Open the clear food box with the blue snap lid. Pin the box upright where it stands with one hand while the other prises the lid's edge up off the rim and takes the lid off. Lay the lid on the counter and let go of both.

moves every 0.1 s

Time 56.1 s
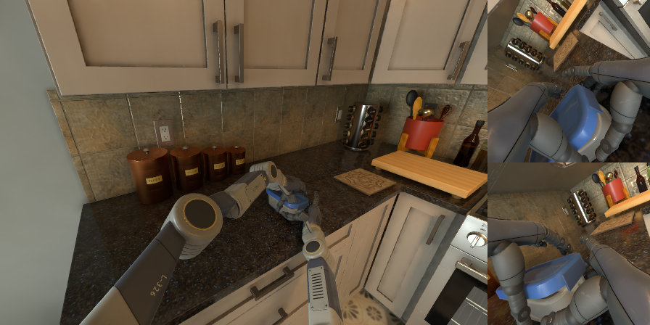C524 R555618410456530585580470552096t525492623i527643596m503577628r487570624l469610598e536619279 L550612414508594532414523454096t520520620i522380617m504380623r484369610l467387596e482564322

L501500498500500501500
Lt499499500
Lt499498501
Lt498495502
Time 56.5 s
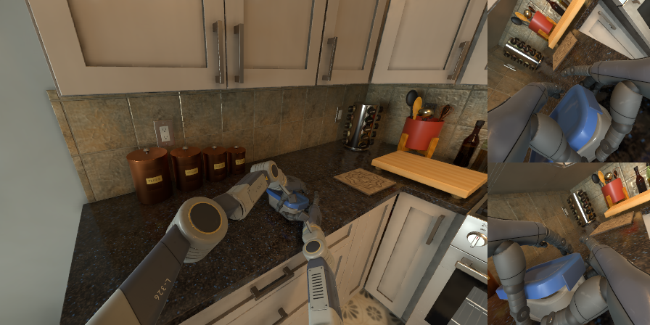C524 R555618410456530585580470552096t525492624i527643596m503577628r487570624l469610598e536619279 L551612414507594532414522454096t520520620i522380617m504380623r484369610l467386596e483565322

Lt500502499i499504502m500511503
Lt502499501i499510505
Lt503487504i499510505m500511503
Li500511504m500511502
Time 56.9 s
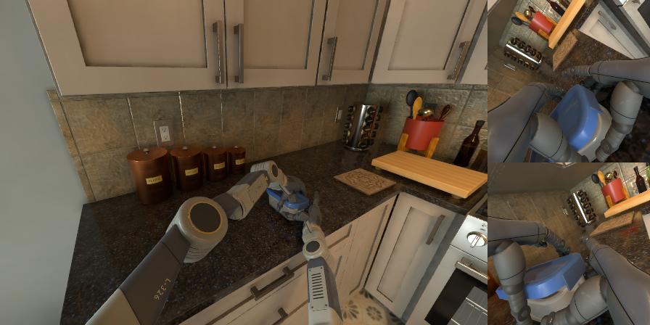C524 R555618410456530585580470552096t525492624i527643596m503577628r487570624l469610598e536619279 L551612414507594532414522454096t520520620i521387621m504390626r484369610l467386596e483565322

Li500509503m500509501
Li500509503m500507500
Li500511503m500506500
Lm500507500
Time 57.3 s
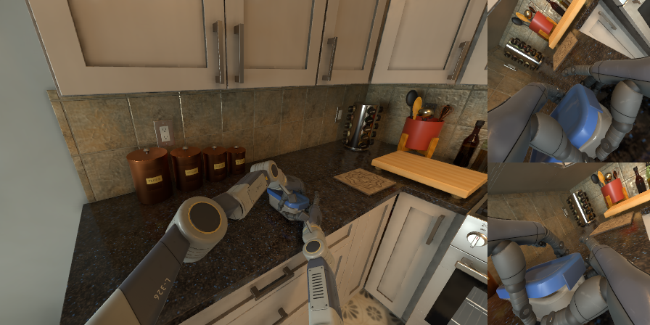C524 R555618411457530585580470552096t525492624i527643596m503577628r486570624l469610598e536619279 L551612414507594532414522454096t522512623i521393623m504399627r484369610l466386595e483565322

Lm500508500l499497497
Lt500493502i500508502m500509500
Lm500510500
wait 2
L499497497
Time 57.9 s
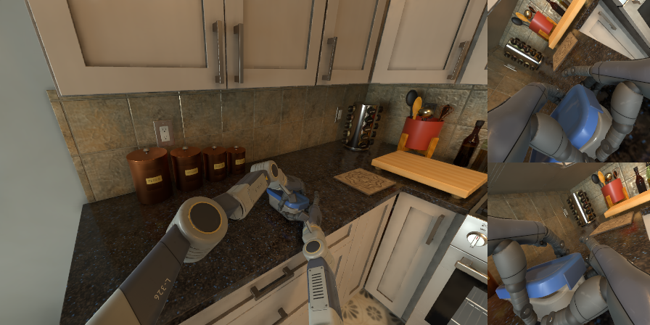C524 R555618410456530585580470552096t525492624i527643596m503577628r486570624l469610598e536619279 L551612414507594532414522454096t522512623i521395624m504401627r484369610l466386595e483565322

L499494497
L499492498
L499492498
L499490497
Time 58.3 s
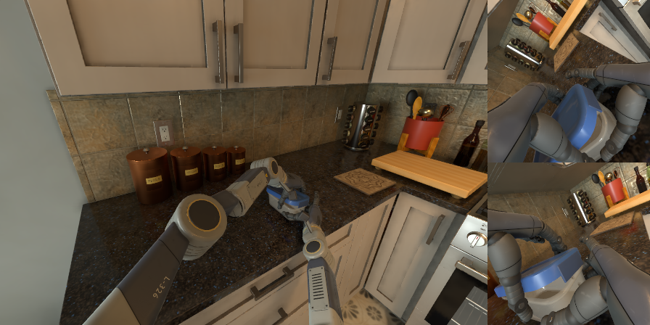C524 R555618410456530585580470552096t525492624i527643596m503577628r486570624l469610598e536619278 L550609414507594532414522454096t522512623i521395624m504401627r484369610l466386595e483563322

L497488496
L495486495
L494485496500499500500t501493502
L494484496
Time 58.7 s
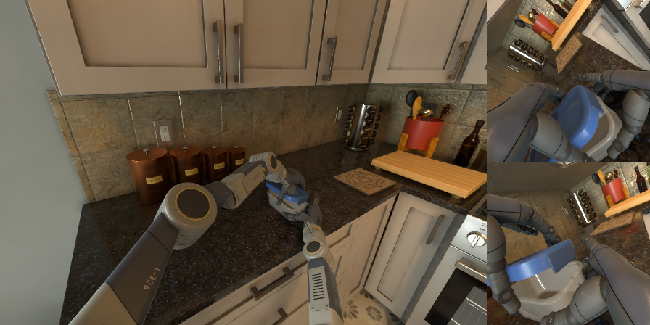C524 R555618410456530585580470552096t524492624i527643596m503577628r487570624l469610598e536619279 L549604413507595532414522454096t522512623i521396624m504401627r484369610l466385595e479558323

L496486496
L498491497
hold
hold
hold
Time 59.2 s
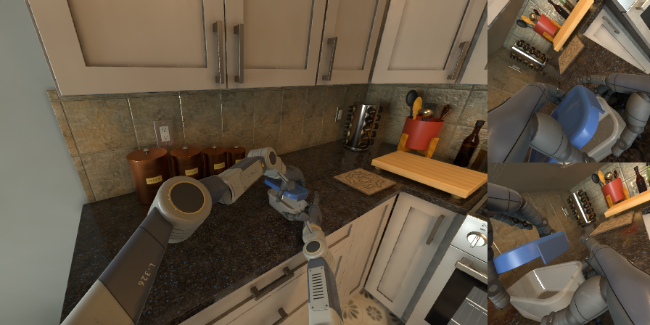C524 R555618410456530585580470552096t524492624i527643596m503577628r487570624l469610598e536619279 L548601412507595532414522454096t522512623i521396624m504401627r484369610l466385595e477554323

hold
L500500499
hold
L501500499
hold
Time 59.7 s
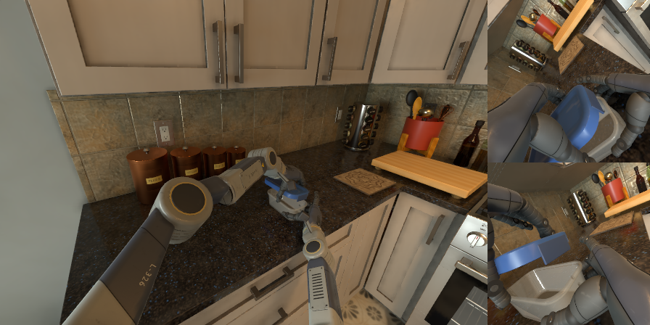C524 R555618410456530585580470552096t524492624i527643596m503577628r487570624l469610598e536619279 L548601413507595532414522454096t522512623i521396624m504401627r484369610l466385595e477555323

hold
hold
R502501502 L490499495499500502500
R503501504 L480499491498500503500
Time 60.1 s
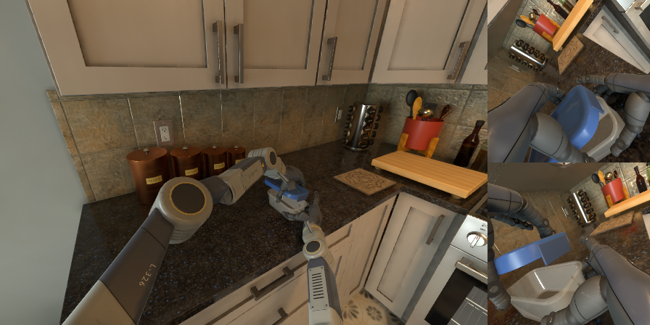C524 R555618411456530585580470552096t524492624i527643596m503577628r487570624l469610598e536619279 L547601412506595531414521453096t522512623i521396624m504401627r484369610l466385594e475554323

R504501505 L468498488498500505500
R504500505 L461499484497500507500
R504500505 L457500483495500508500e466481497
R504500505 L458504483495501508500e467490498
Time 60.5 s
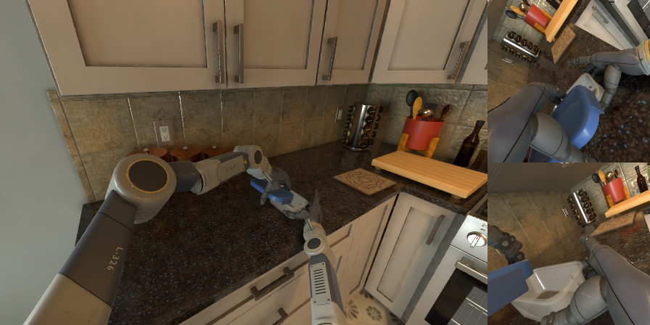C524 R556618413456530585580470552096t524492624i527643596m503577628r486570624l469610598e539618281 L531601406497596527413510453096t522512623i521396624m504401627r484369610l466385594e460543322

R504500506 L465513486496501506500e473497499
R504500505 L475522490497500505500e483503500
R504500505 L487530494
R505500505 L496533497
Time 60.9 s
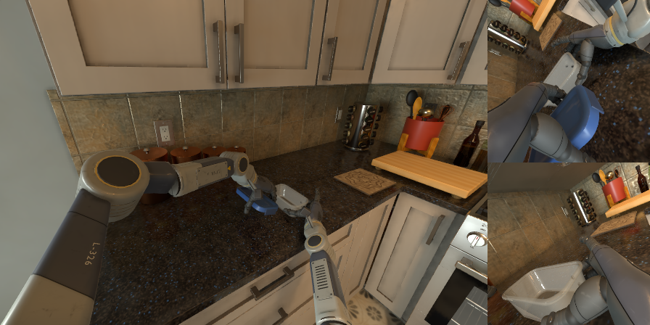C524 R558618416456530585580470552096t524492624i527643596m503577628r486570624l469610598e543617283 L519610401490597523412502453096t522512623i521396624m504401627r484369610l466385594e451543322

R505501505 L500528499
R504501504 L501521499
R503501502 L501514498
L500510498
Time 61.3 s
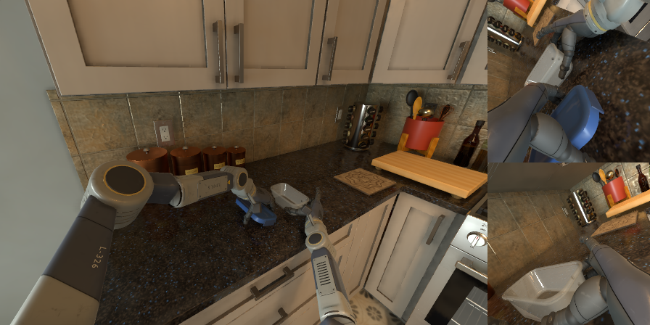C524 R559618418456530585580470552096t524492624i527643596m503577628r486570624l469610598e546616285 L519620401490597523412502453096t522512623i521396624m504401627r484369610l466384594e451547323

L500509499
L501508500
L501504500
hold
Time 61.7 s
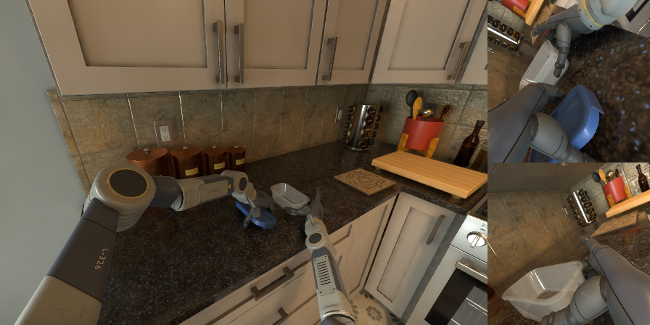C524 R559618418456530585580470552096t524492624i527643596m503577628r486570624l469610598e546616285 L519623402490597523412502453096t522513622i521396624m504402627r484369610l466384594e452549324

hold
Le499506502
Le495512503
L500500499500500500500e491517503
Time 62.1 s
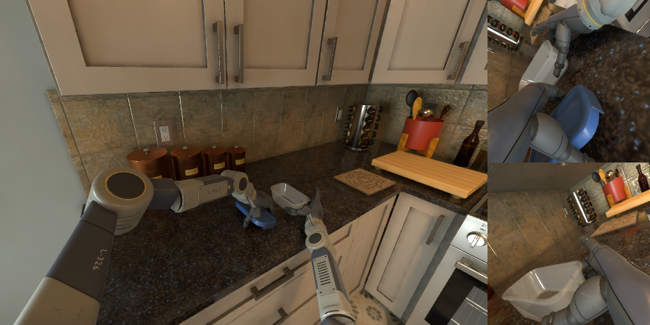C524 R559618418456530585580470552096t524492624i527643596m503577628r487570624l469610598e546616285 L519623402490597523412502453096t522513622i521396624m504402627r484369610l466384594e450551324

Le491521504
Le491522503
Le493524503
Le494525502
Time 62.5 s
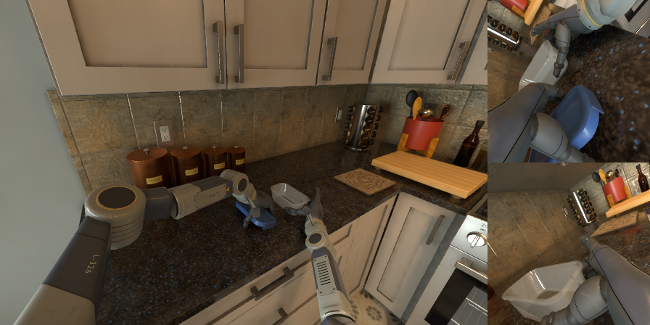C524 R559618418456530585580470552096t524492624i527643596m503577628r487570624l469610598e546616285 L519623401490597522412502453096t522513622i521396624m504402627r484369610l466384594e446560325

Le495525501
Le497525501
Le500524500
Le502525500
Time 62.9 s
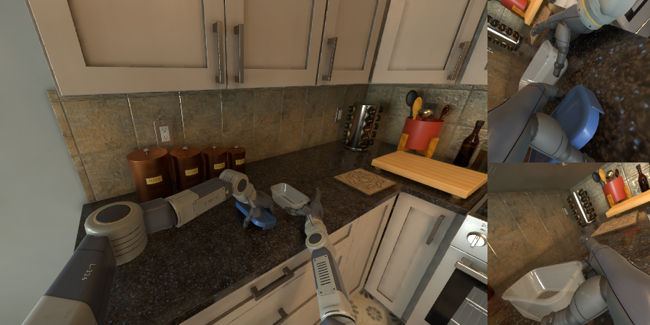C524 R559618418456530585580470552096t524492624i527643596m503577628r487570624l469610598e546616285 L519623401490597522412502453096t522513622i521396624m504402627r484369610l466384594e444570326

Le503525499
Le505524499
Le507525498
Le509526497
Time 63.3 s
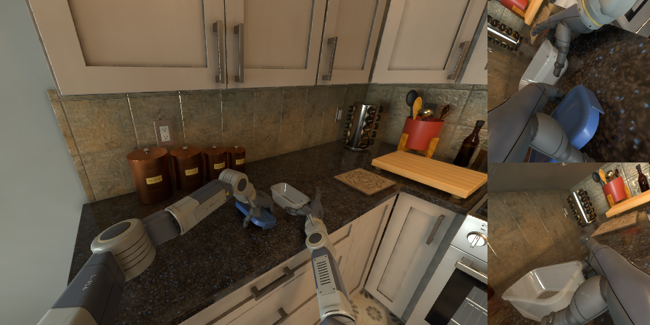C524 R559618418456530585580470552096t524492624i527643596m503577628r487570624l469610598e546616285 L519623401490597522412502453096t522513622i521396624m504402627r484369610l466384594e446580325

Le511524497
Le512522496
Le514521496
Le515520495
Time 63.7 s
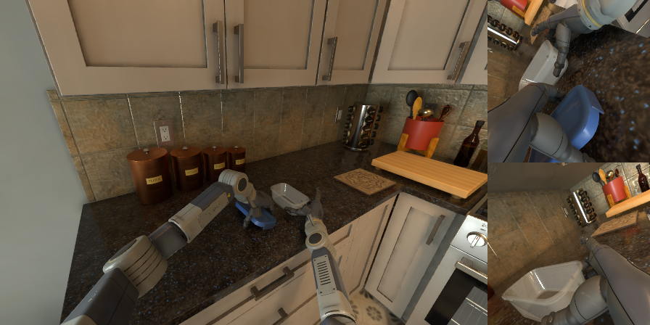C524 R559618418456530585580470552096t524492624i527643596m503577628r487570624l469610598e546616285 L519623401490597522412502453096t522513622i521396624m504402627r484369610l466384594e450590323

Le516519495
Le518517495
Rt496510502m500496499r501492498 Lt493488503i500507502m500497499r503532512l506517511e515513495
Rt500501500m500499500r500499500l500501500 L500502500t493482504i500510503m500499499r503535512l506520513
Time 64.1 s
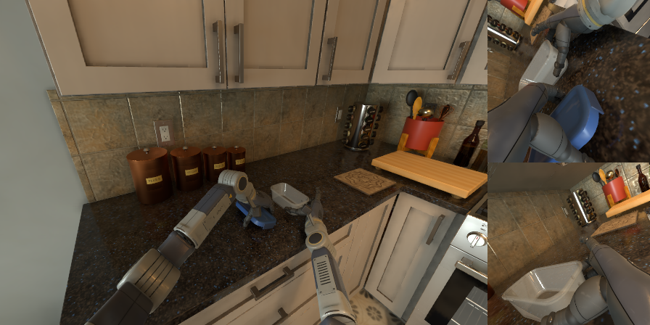C524 R559618418456530585580470552096t525491623i527643596m503577628r487570624l469610598e546616285 L519623401490597522412502453096t519511623i521395624m504399626r486387619l470394601e456598321

Rt500499500i500501499m500501500r500501500 Lt495476504i499514503m500502499
Rt499498500i500502498m500503500r500503500 L500502499t502477504i499518504m500507500
Rt499497500i500503497m500504500r500504499 Lt504477503i499520504m500509500r500503501
Rt497495499i499496505m500509499r500509499l501498502 Lt505478503i500517503m500508500
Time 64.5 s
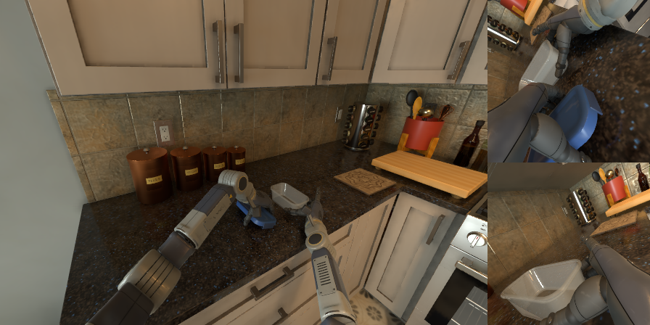C524 R559619418456531585580470552096t525488623i527646594m503580628r487573624l469611598e546616285 L519623401490597523412501453096t517508624i521395624m504399626r487398621l472405607e457598321

R503497495t494497500i497483518m501520498r501515499l502497503 L500499499t506479503
R508496486t493500500i496477521m501523498r501521499l502496503 L501491499t506480503i499515503m500507500
R512496478t494502501i496477518m501518498r501524499l502496503 L501482499t505483502i499514503m500505500r500502500
R515494472t496502501i497480512r500519498 L500474498501500499500t500486502m500504500r500501500
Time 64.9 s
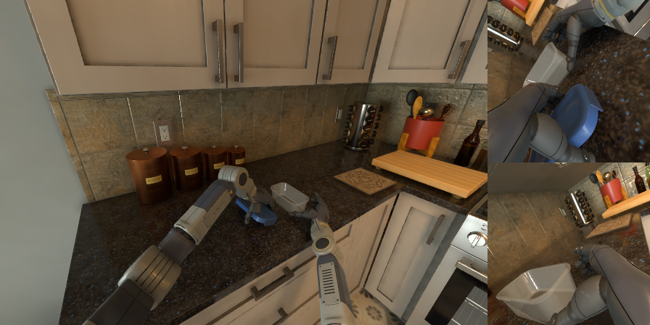C524 R563618411457530585580470552096t517487623i522620617m504605626r487601623l472605602e543619281 L519618401490597522412501453094t523506624i520395623m503399626r487399621l472405607e457596321

R515489471499500499500i498484508 L499470496503500499500t498488502i500513503
R514482475495500496500i499490505 L498469493505500498500t497491502i500512503m500502500
R512475480490499494500t499500500i500495502 L497467491507500497500t497492502i501511503m500501500
R509469484487499492500i500497501 L495464488510499496500t497493502i501510503r500499500
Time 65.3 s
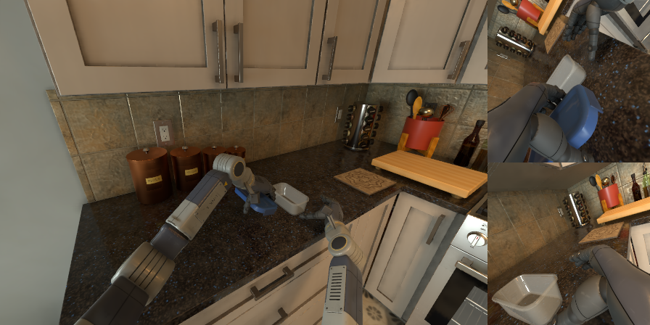C524 R569610401458542581578470555096t515487623i521605624m504607625r487607621l472605602e535618278 L518604399493595531412509453096t520508624i521395624m503399626r487398621l472405607e454594322

R507467486485500491500 L494464486511500495500t498491502i500510503m500504500r500499500
R507469488485501492500m500499500e486467518 L495467487511500495500t501488502i499514503m500505500r500501500
R507474490488500493500e492472515 L496474490509500497500t502483503i499517503m500507500
R504481493492500495500 L498482492505500498500t503483503
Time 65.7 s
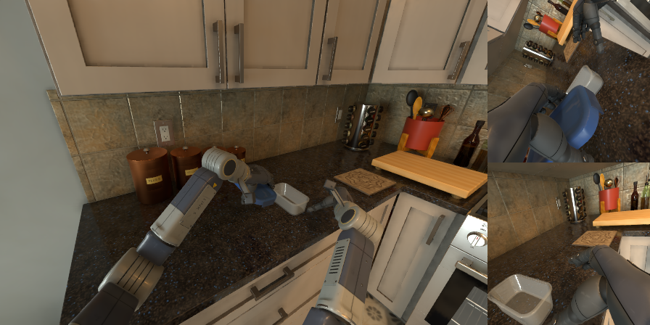C524 R572599397464561571575473561096t515488623i521602625m504606625r487607621l472605602e528606285 L516591395499589545413521455096t521508624i520396624m503400626r487398621l472405607e448596321

R503489496495500497500 L499489495503500499500t501485503i500513503m500505501r500502500
R501495498 Lt500487503i500512503m500503501
R501498498500500499500 Lt499488503i500511503
Lt500487502i500513503m500505500
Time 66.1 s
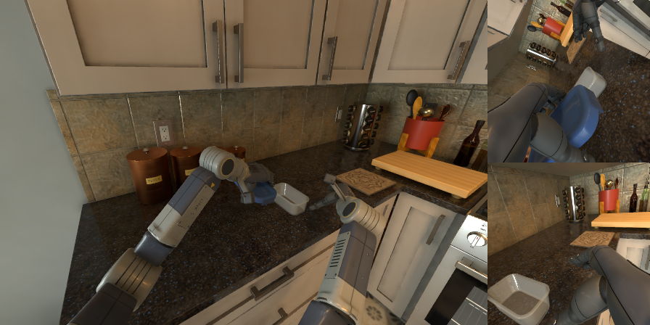C524 R572597396466564569574473561096t515488623i521602625m504606625r487607621l472605602e528603286 L516590394499589546413522456096t521509624i521395624m503399626r486399621l472405607e447596320

L501499498t500481503i500518504m500507500r500502501
L501502500499500500500t501476503i500521504m500508500r500503501
L502510503496500502500t500479503i500517503
L504520506493500503500t500481503r500502500
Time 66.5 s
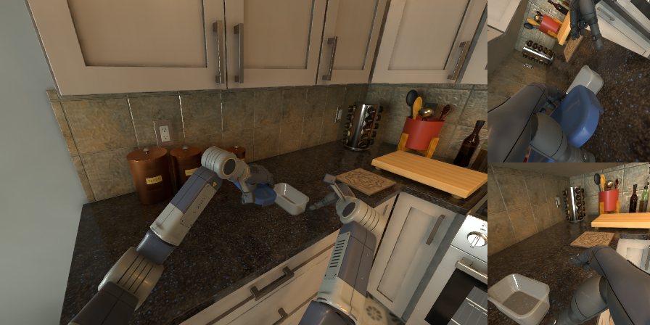C524 R572597396466563569574473561096t515488623i521602625m504606625r487607621l472605602e528603286 L516593395498591542413519455095t522507624i521395624m503400626r486399621l472405607e448596321

L506530509490500504500t499483502i500516503r500501500
L505536511488500505500t499485502i500515503m500507500
L505537511488500505500t499486502i500514503m500506500
L504536509490500504500t498489502i500513503m500502500
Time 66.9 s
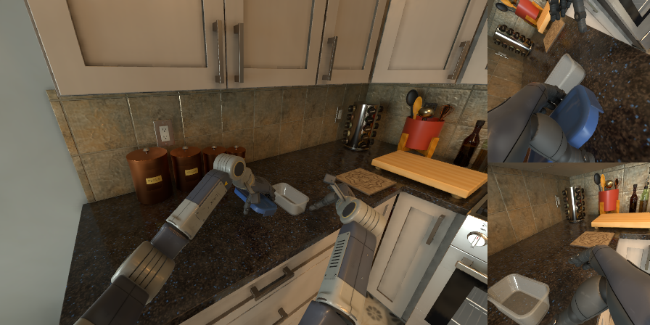C524 R572597396466563569574473561096t515488623i521602625m504606625r487607621l472605602e528603286 L518607399492596528412506453094t522507624i521396624m503400626r486399621l472405607e454593322

L503533505494500502500t497491502i500511503m500501500
L501527501498500501500t496493502i500510503m500500499r500499500
L500519499t497493502m500502500
L500512498t500491502m500504500
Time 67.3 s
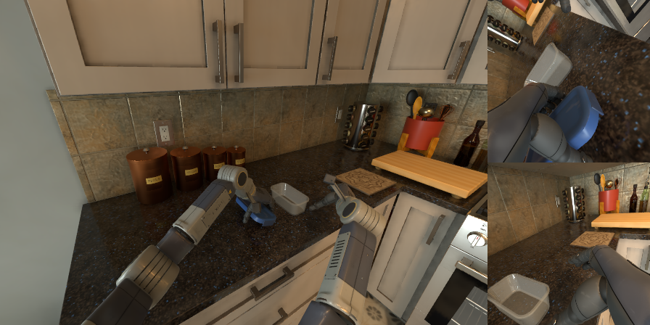C524 R572597396466563569574473561096t515488623i521602625m504606625r487607621l472605602e528604286 L518620401490597522412501453096t518509623i521395624m503399626r486398621l472405607e456596321

L500509498t502486503i500515503m500506501r500501500
L500507499t503483503i500516503r501503501
L500507499
L501506498t502482503i499514503r501503501
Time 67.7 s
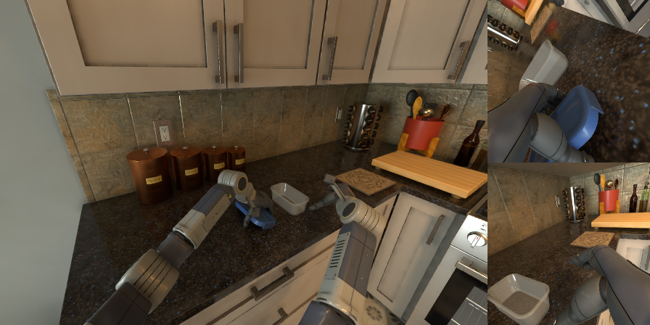C524 R572597396466563569574473561096t515488623i521602625m504606625r487607621l472605602e528604286 L518623401490597523412502453096t520509624i521396624m503400626r487399622l472405607e456598321

Lt501483503r500501500
hold
L500503499
Lt503484503
Lt499511497i501493497m500489498r499491498l501495497
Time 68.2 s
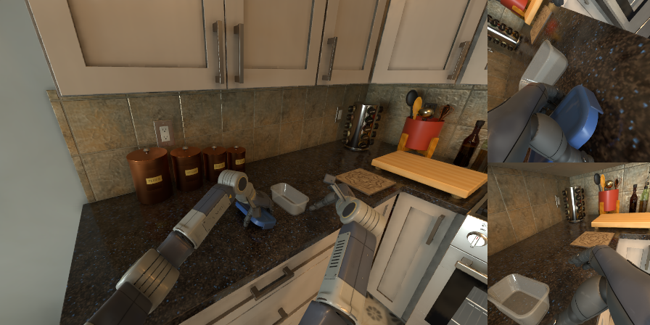C524 R572597396466563569574473561096t515488623i521602625m504606625r487607621l472605602e528604286 L518623401490597522412501453096t520509624i520396624m503400626r487399622l472405607e456598321

Lt499514495i501494497r499489497l500495498
Lt498514495i502494498m500489498r499489497
R500499499 Lt498513494i501492497m500493499l499496498
Lt496511493i500492496m500496500r500497500l499494497
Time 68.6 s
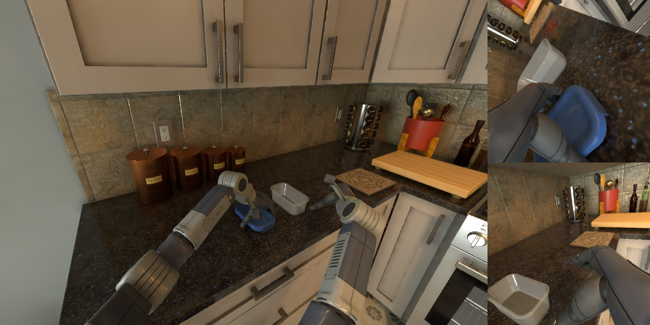C524 R572597396466563569574473561096t515488623i521602625m504606625r487607621l472605602e528603286 L518624401490597522412501453096t518522619i522386620m503386624r486387618l472400604e456598320

Lt496510494m500497500l499494496
Lt498507496i500498499r500499500l498494496
Lt501499501i500501501r501499500l499495497
Lt502497502i501503503m501499500l500498499
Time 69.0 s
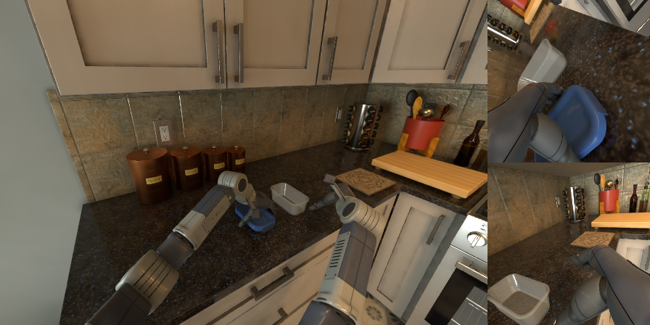C524 R572597396466563569574473561096t515488623i521602625m504606625r487607621l472605602e528603286 L518624401490597522412502453096t516527616i521383619m503384624r486385619l470392600e456598320

Lt501498501i501502501l500499500
Li501500500
Lt500499501
Li500500501
hold
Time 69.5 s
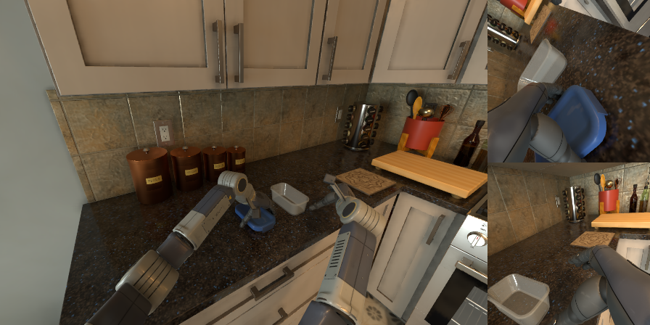C524 R572597396466563569574473561096t515488623i521602625m504606625r487607621l472605602e528603286 L518624401490597522412502453096t517522619i522383619m504383624r487385619l471393600e456598320

Li500499500
hold
hold
L500488499
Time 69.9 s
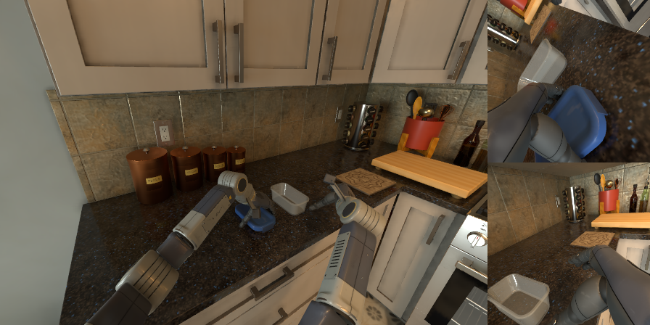C524 R572597396466563569574473561096t515488623i521602625m504606625r487607621l472605602e528603286 L518624401490597522412502453096t517525618i522383619m504383624r487385619l471393601e456598320

L500477499
L500469497502500499500e502490504
L499466494505500498500e498497501
L497467491510500496500
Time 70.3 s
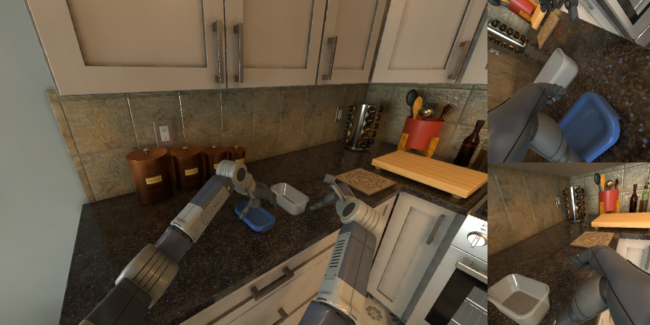C524 R572597396466563569574473561096t515488623i521602625m504606625r487607621l472605602e528603286 L518612400491596526412505453096t517525618i522382619m504383624r487385619l471393601e455595321

L495470489514500494500
L495472487516500494500
L495472487516500494500
L496475489514500494500
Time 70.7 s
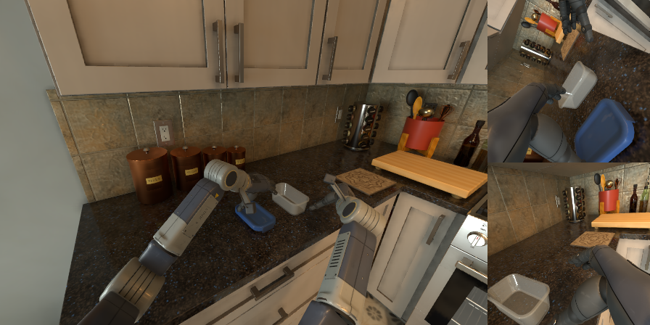C524 R572597396466563569574473561096t515488623i521602625m504606625r487607621l472605602e528603286 L517599396500588547413523456096t517525618i522382619m504383624r487385619l471393601e448602318

L497479490513500495500
L498484492509500496500
L499490495506500498500
L499495497503500499500
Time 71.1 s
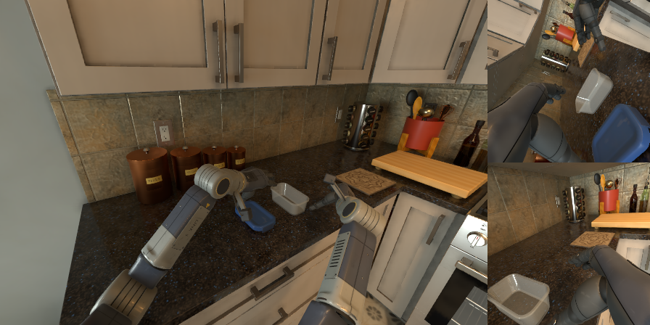C524 R572597396466563569574473561096t515488623i521602625m504606625r487607621l472605602e528603286 L515591394505580560415535460096t517525618i522382619m504383624r487385619l471393601e445607315

L500498498
hold
hold
hold
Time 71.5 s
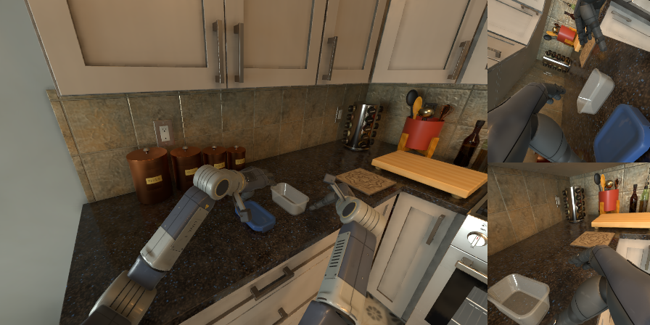C524 R572597396466563569574473561096t515488623i521602625m504606625r487607621l472605602e528603286 L515591394505580560415535461096t517525618i522382619m504383624r487385619l471393601e444607315

hold
hold
hold
hold
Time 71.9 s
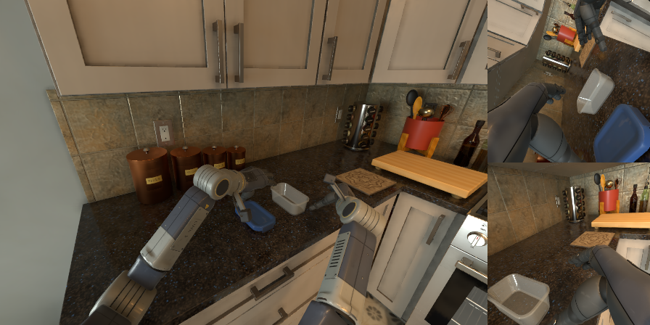C524 R572597396466563569574473561096t515488623i521602625m504606625r487607621l472605602e528603286 L515591394505580560415535461096t517525618i522382619m504383624r487385619l471393601e444607315

done
